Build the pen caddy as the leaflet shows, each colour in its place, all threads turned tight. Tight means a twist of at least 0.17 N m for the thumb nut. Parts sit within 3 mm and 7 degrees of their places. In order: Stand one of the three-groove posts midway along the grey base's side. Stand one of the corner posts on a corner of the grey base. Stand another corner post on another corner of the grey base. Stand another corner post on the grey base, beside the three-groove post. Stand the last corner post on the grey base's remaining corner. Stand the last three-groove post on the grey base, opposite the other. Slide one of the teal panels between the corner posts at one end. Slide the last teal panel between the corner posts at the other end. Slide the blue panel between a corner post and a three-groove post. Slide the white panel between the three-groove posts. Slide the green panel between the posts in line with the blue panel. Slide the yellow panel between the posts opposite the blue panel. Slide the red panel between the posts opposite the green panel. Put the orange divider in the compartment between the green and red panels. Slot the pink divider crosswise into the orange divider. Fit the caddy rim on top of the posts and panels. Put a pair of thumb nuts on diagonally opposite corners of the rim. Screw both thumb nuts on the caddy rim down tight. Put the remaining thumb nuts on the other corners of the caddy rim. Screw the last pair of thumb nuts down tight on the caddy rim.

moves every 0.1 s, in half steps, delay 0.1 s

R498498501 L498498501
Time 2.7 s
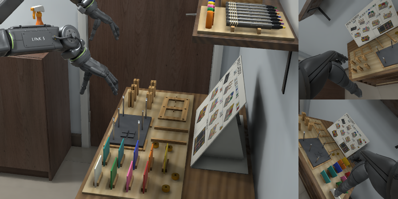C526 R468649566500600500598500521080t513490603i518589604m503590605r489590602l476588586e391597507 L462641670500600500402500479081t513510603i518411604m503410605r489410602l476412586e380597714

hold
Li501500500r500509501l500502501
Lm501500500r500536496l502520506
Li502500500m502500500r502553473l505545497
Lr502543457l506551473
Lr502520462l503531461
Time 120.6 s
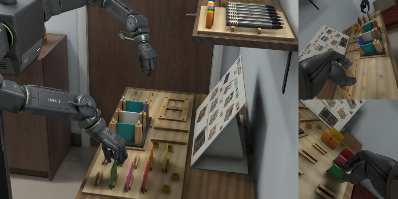C526 R482696538500600500599500485014t513526605i520553606m506552605r491534555l482533550e401620503 L504677673500600500448500585032t513483604i520439605m505438606r491466555l482468550e441615744

Rt500505500i500494500m500494500
Rt500505500i499494500m500494500
Rt500505500i499494500m499495500
Rt500503499i499498499m499498499
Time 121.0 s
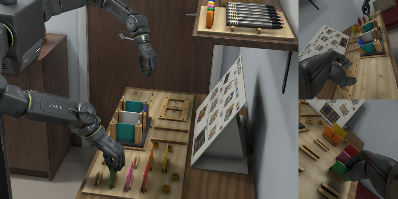C526 R482701538500600500599500486003t513531605i521546606m506546606r491534555l482533550e402622504 L504677673500600500448500585032t513483604i520439605m505438606r491466555l482468550e441615744

Rt501508497i499497498m499497498r500500499l500500499
R499486498t501513495i499496498m500495497r500500497l501500498
R499462498t501512495i500498498m500496497
R497426499t501510496i500498498m500497498l501500498e481474493
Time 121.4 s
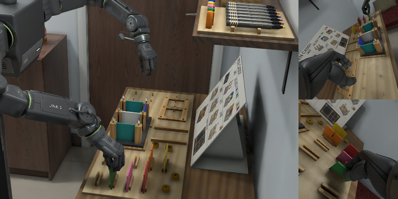C526 R482701538500600500599500485000t512531605i519543606m505544605r491534554l482533549e402622504 L504677673500600500448500585032t513483604i520439605m505438606r491466555l482468550e441615744

R498392501i499498498r500500498l501500498e473466494
R500374511t501509497i499499498r500500498e479464496
R505370531i500500499r500500498l500500498e496462502
R514392560i500498498r500500498l500500498e531464510
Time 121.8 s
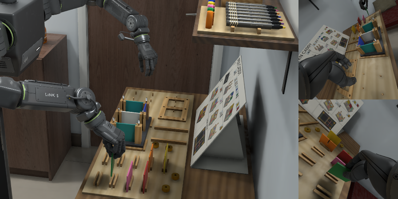C526 R482689538500600500599500485000t512531604i519542606m506544605r492534552l483533547e398618503 L504677673500600500448500585032t513483604i520439605m505438606r491466555l482468550e441615744

R525428594499500498500r500500498
R535462620r500501498l500501498
R540486636499500498500
R539494640499500498500
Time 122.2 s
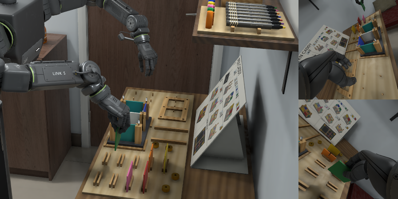C526 R485672548501600500599499485000t512532604i520545605m506545605r492534550l482533545e406612505 L504677673500600500448500585032t513483604i520439605m505438606r491466555l482468550e441615744

R540498642e628484574
R538498643501500497500r500501499l500501500e625488586
R538498643500500496500e617488594
R537500639e607492601
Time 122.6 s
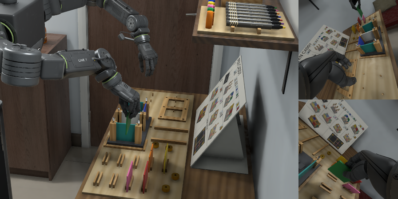C526 R493671573501600499599499485000t512532604i520545605m506545605r492535548l482534544e426609516 L504677674500600500448500585032t513483604i520439605m505438606r491466555l482468550e441615744

R538500637e598486609
R532502619501498497500e579482602
R524508592e558488584
R514510560e536498556
